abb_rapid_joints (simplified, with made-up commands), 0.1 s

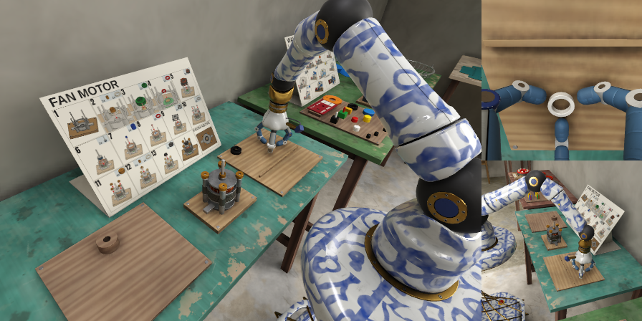R joints 4 54 -21 85 24 45 -104, 572 -164 -1, 0 0 -100, 34 94 0, 42, tips 0 -29 132, 25 14 132, -25 15 132. Torso joints 511. Base. Camera 65 449 542, 58 -54 -62, -63 -77 8
MoveAbsJ [4.1,54.1,-20.8,84.6,23.8,45.5,-104.1], v10, fine, tool0;
g_MoveTo 41.7;
Set_thumb [0.0,-28.8,132.5];
Set_index [24.7,14.3,132.1];
Set_middle [-25.3,14.7,132.2];
Set_torso [510.9];
Set_base [0.0,0.0,0.0];

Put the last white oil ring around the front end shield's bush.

MoveAbsJ [4.1,54.2,-20.8,84.5,23.8,45.4,-104.2], v10, fine, tool0;
g_MoveTo 32.7;
Set_thumb [0.0,-22.8,132.5];
Set_index [20.6,12.3,132.1];
Set_middle [-21.3,12.7,132.2];
